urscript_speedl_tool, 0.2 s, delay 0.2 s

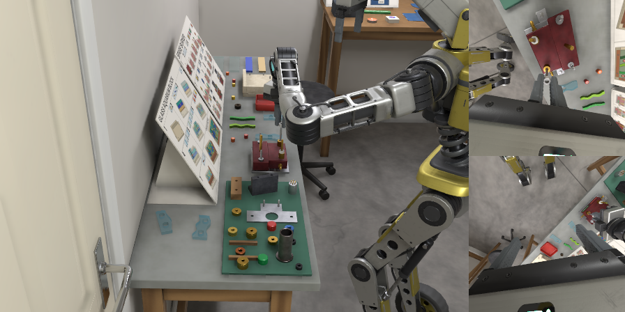R 349 526 1572, 0 100 0, -62 0 -78, 110. L 152 768 1450, 0 100 0, -82 0 57, 13. Camera 889, 1 52 85, 100 -1 0

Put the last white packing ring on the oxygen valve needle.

speedl(in_tool([0.000, 0.000, 0.000, 0.00, 0.00, 0.00]), a=5) # right
rq_move(0) # right
speedl(in_tool([0.000, 0.000, 0.008, 0.00, 0.00, 0.00]), a=5) # left
rq_move(255) # left
